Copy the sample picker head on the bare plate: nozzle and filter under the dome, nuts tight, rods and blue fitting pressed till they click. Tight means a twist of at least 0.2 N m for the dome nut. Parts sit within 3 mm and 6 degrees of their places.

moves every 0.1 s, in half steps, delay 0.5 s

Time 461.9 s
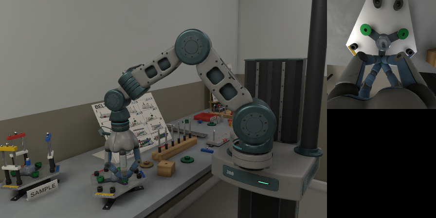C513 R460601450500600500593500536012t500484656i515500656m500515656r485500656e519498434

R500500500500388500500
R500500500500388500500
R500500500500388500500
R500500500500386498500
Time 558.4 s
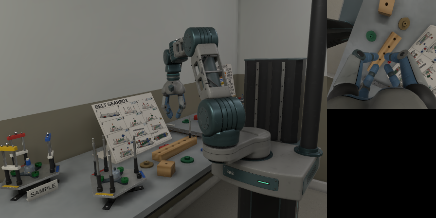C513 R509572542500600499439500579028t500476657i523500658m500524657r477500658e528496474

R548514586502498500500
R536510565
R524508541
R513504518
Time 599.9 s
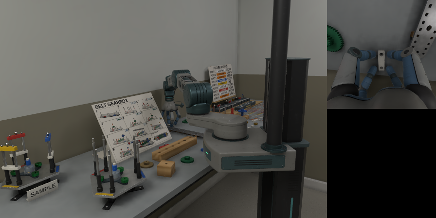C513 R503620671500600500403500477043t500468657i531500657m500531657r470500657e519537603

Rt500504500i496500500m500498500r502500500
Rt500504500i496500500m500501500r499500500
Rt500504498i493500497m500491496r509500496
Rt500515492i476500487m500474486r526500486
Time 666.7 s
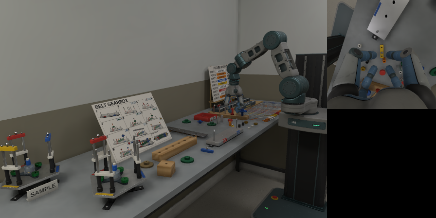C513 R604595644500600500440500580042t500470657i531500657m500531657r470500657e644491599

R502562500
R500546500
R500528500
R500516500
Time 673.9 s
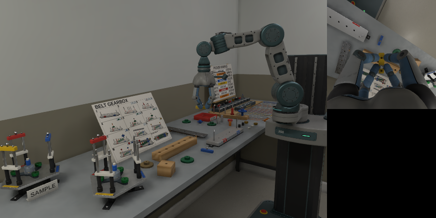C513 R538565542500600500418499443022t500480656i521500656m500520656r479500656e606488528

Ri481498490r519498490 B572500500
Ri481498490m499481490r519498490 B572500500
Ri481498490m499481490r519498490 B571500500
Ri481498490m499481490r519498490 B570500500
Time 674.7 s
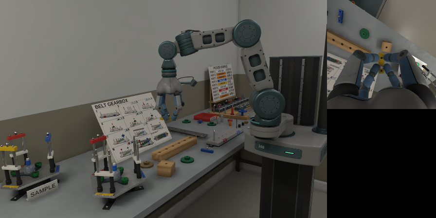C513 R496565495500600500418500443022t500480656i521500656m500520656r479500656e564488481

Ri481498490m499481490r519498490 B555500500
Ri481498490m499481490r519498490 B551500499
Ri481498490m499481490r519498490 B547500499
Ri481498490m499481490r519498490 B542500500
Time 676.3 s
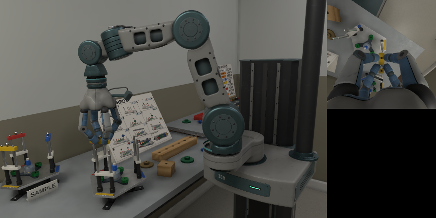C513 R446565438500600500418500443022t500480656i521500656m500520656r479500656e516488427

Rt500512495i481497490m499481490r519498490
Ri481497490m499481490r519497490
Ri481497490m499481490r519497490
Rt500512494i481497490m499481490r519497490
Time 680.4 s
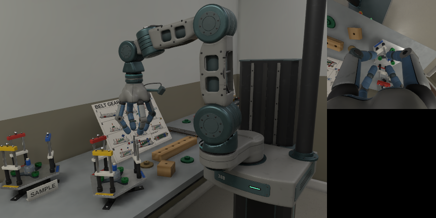C513 R475565467499600500411499454042t500470658i530500658m500531658r470500657e533485427

R569528578502512498500
R569528578502510500500
R569530580502510500500
R567530581502512498500
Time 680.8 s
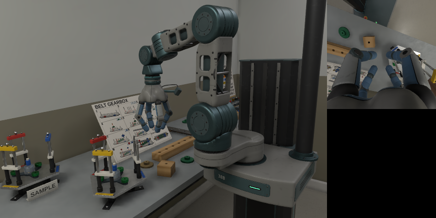C513 R489570484499600499408499462042t500470658i530500658m500531658r470500657e531485429

R567528581502512498500
R567528579502512500500
R569528578502512500500
R571528578502510498500
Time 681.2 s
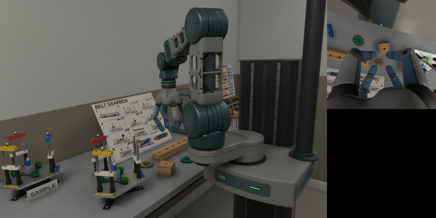C513 R504576501499600499405499469042t500470658i530500658m500531658r470500657e526485437

R570530576500510498500e509516582
R570530576500512500500
R570528576502512500500
R568528576502512500500
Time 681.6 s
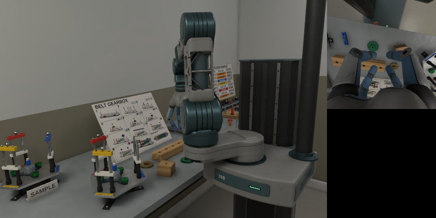C513 R518582518499600500402499478042t500470658i530500658m500531658r470500657e523485453

R566526573502510500500
R558522562502508500500
R541516544502506500500
R522510525502504498500
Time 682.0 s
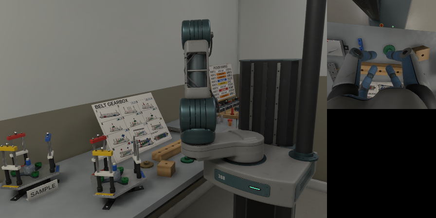C513 R533589534499600499401499486042t500470658i530500658m500531658r470500657e525489472

R510504511
hold
hold
hold
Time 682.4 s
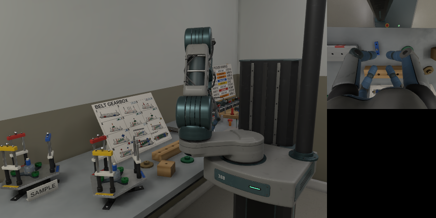C513 R545593547499600499400499492042t500470658i530500658m500531658r470500657e529494486

hold
hold
R498500498
hold
hold
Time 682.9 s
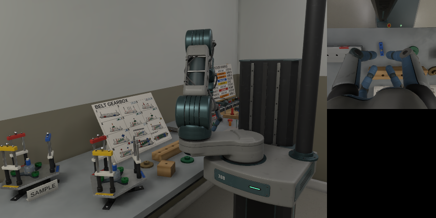C513 R547594549500600500400500493042t500470658i530500658m500531658r470500657e530494488

R500498498
hold
Rt500498500i502500500m500502500r498500500
R500496500500496500500
R500494502500492502500t500498500
R500504502500486502500
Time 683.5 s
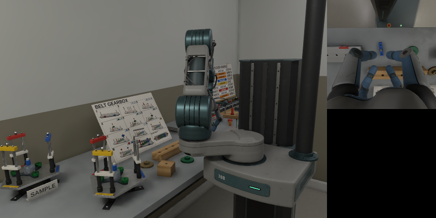C513 R546594548500600500400500493042t500470658i530500658m500531658r470500657e530494487

R502522502500484500500
R500552500500486500500
R500576498
R500586500
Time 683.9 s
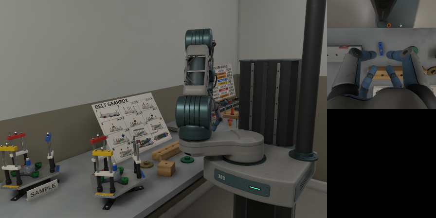C513 R546593548500600500400500490045t500468658i532500658m500532658r468500657e530494487

R500582500
R500568498
R500550500
R500530500
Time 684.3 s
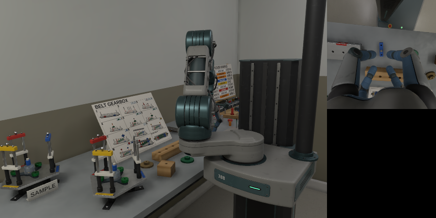C513 R546601548499600500402499481046t500468658i532500658m500533658r468500657e531497491

R500516500
R500508500
hold
hold
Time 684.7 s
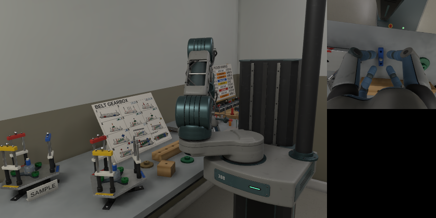C513 R546617548499600499402499481046t500468658i532500658m500533658r468500657e533503498

hold
Rt500505500i495500500m500494500r505500500
Ri494500500
Rt500505500m500494500r505500500
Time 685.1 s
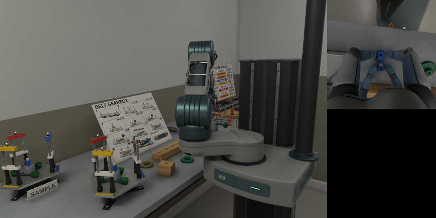C513 R546620548499600500402499481046t500468658i532500658m500533658r468500657e533504499

Rt500505500i494500500m500494500r505500500
Rt500505500i494500500m500494500r505500500
Rt500505500i494500500m500494500r505500500
Rt500505500i494500500m500494500r505500500
Rt500503499i496500498m500496498r503500499
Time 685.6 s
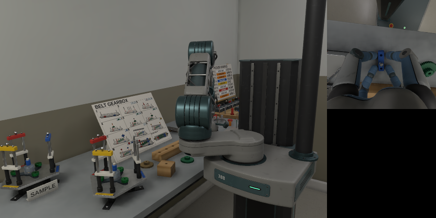C513 R546620548499600500402499481036t500472658i527500658m500527658r472500657e533504499

Rt500508496i488500494m500487494r512500495
Rt500513493i480500489m500480489r520500490
R500498500t500514492i477500487m500477487r522500487
R500492500i478500488m500478488r521500488
R500482500r520500489
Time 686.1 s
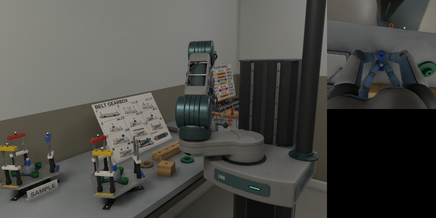C513 R546620548499600500402499481026t500477658i523500659m500522659r476500658e533504499

R500458498t500513494
R500430498
R498410498
R493402495
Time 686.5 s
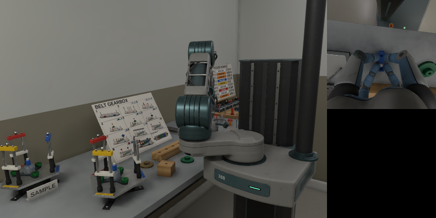C513 R546620548499600500402499481022t500479656i520500657m500520657r479500657e533504499

R478412477500504500500
R461430457498510500500
R444452438498514500500
R432466425498516500500
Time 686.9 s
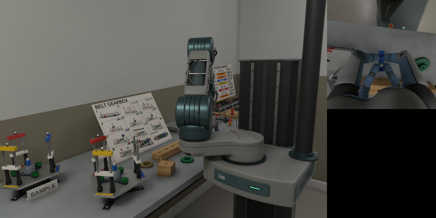C513 R546609548500600500402500481022t500479656i520500657m500520657r479500656e531498492

R427472418498516500500
R424472417498518500500
R423472419498518500500
R423470421498518500500
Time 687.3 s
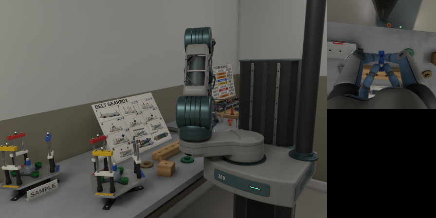C513 R540592542500600501401500485022t500479656i520500657m500520657r479500656e527491478

R423470421498518500500
R423470421498518500500
R421470423498518500500
R421470423498516502500
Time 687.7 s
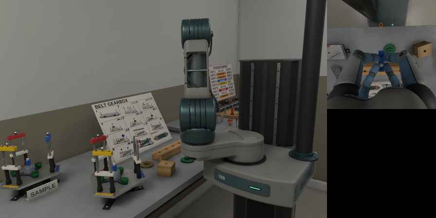C513 R525586525500600500400500498022t500479656i520500657m500520657r479500656e523486458

R421470421498516502500
R423470421498518500500
R423468423500518500500
R421468423500518502500
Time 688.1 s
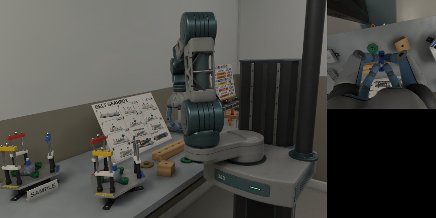C513 R509579508500600500401500512022t500479656i520500657m500520657r479500656e524485442

R421470421498518502500
R423474421498516500500
R430482424498514500500
R441490430498514502500
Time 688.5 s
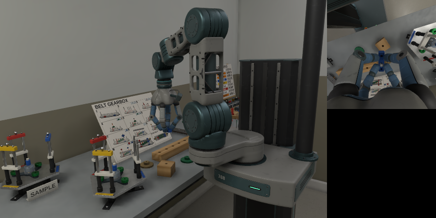C513 R493573491501600500403500524022t500479656i520500657m500520657r479500656e529485432

R458500450498510502500
R475506471498506502500
R488506488
hold
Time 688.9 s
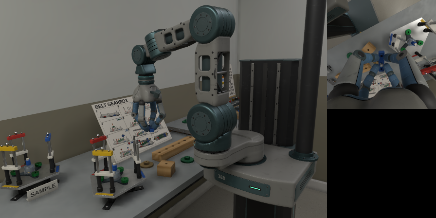C513 R477567474501600501407500536022t500479656i520500657m500520657r479500656e531485429

hold
hold
hold
hold
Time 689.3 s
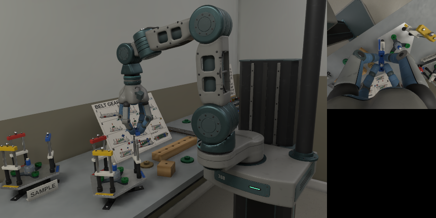C513 R469567465500600500410500543022t500479656i520500657m500520657r479500656e530485429

R500500502t500512495
hold
hold
hold
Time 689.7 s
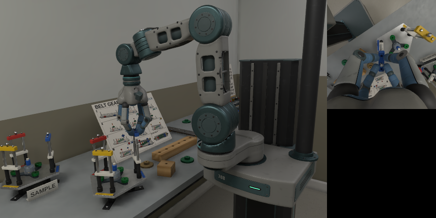C513 R469567465500600500410500543022t500479656i520500657m500520657r479500656e530485429

R500506500
R500512500
R500520500500498498500
R500524500
R500524500
R500522500
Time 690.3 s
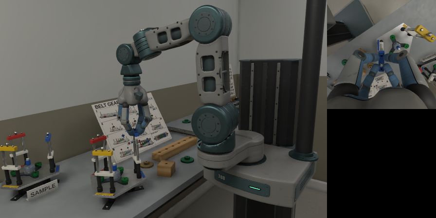C513 R469567465499600500410499543022t500479657i520500657m500520657r479500656e530485429

R500518500
R500512500
hold
hold
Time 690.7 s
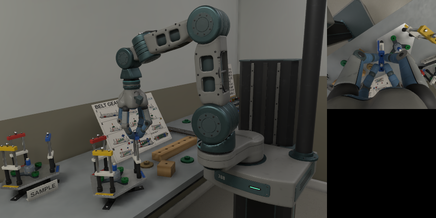C513 R469571465500600500409500542022t500479657i520500657m500520657r479500656e528485430

Rt500509496i484500492m500484492r515500493
R500500500t500503499i494500498m500494498r505500498
R500498500t500499500i501500500m500501500r499500500
R500498500t500497500i503500500m500503500r497500500
